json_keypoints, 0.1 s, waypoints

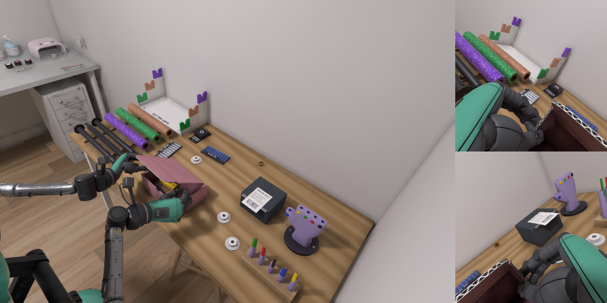R 517 -87 100, 81 40 -44, 47 -88 8, 1, tips 18 37 124, 26 55 127, 7 52 125, -11 43 56, -22 42 51. L 519 97 101, 80 -40 -44, -49 -87 -9, 1, tips 17 -39 125, 24 -55 125, 9 -54 127, -10 -43 56, -22 -41 51. Base. Camera 182 -531 761, 59 47 -66, 66 -75 5
{"right": {"points": [420.3, -134.7, 153.0, 511.9, -77.6, 99.5, 522.1, -96.4, 101.1], "thumb": [17.7, 36.9, 124.5], "index": [25.9, 54.8, 126.5], "middle": [7.0, 51.7, 124.6], "ring": [-10.5, 43.4, 55.6], "little": [-22.0, 41.7, 50.9]}, "left": {"points": [422.6, 145.1, 153.6, 513.6, 87.6, 99.6, 523.7, 105.5, 101.5], "thumb": [16.6, -38.7, 125.0], "index": [24.0, -55.2, 125.4], "middle": [9.3, -53.5, 126.6], "ring": [-10.3, -43.0, 55.8], "little": [-21.9, -41.4, 51.3]}, "base": [0.0, 0.0, 0.000]}

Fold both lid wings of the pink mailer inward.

{"right": {"points": [421.7, -133.8, 145.8, 511.6, -76.0, 90.4, 521.4, -93.4, 91.8], "thumb": [16.9, 59.1, 115.5], "index": [20.8, 39.8, 120.1], "middle": [5.8, 43.4, 120.3], "ring": [-10.3, 42.8, 55.8], "little": [-21.2, 40.8, 51.7]}, "left": {"points": [424.1, 143.9, 145.7, 513.4, 85.1, 90.4, 523.5, 102.3, 92.0], "thumb": [17.3, -61.7, 115.5], "index": [22.1, -46.3, 122.4], "middle": [4.5, -37.5, 117.7], "ring": [-10.6, -43.3, 55.6], "little": [-21.0, -40.2, 52.6]}, "base": [0.1, 0.0, 0.000]}
